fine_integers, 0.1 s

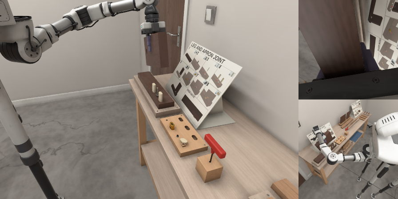R 762 -187 262, -12 -25 -96, 90 -43 0, 40. Base. Camera 143 -834 507, 57 64 -52, 74 -67 -2
76202,-18663,26208,25062,15906,-3593,3993,0,0,0

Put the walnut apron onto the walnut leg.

77520,-18871,26076,22958,14702,-7154,2829,-5,-15,-1
